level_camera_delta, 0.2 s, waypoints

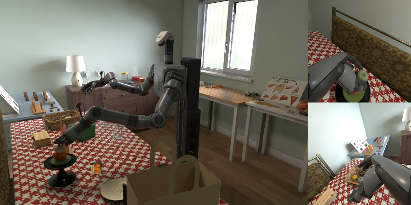R -532 408 1787, -56 58 -59, -72 0 70, 84, tips 17 -4 124, 28 96 125, 6 97 124, -17 97 121. L -462 493 1059, -75 62 22, 15 -17 97, 21, tips 17 -20 123, 26 -71 124, 6 -45 66, -13 -42 58. Base. Camera 715, 0 27 96, 100 -1 0

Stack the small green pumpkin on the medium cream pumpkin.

R500500500500500500499t500501500i500499500r500500500 L499511499500500500485t501495499i500505499m500500500r500500500 B500500500
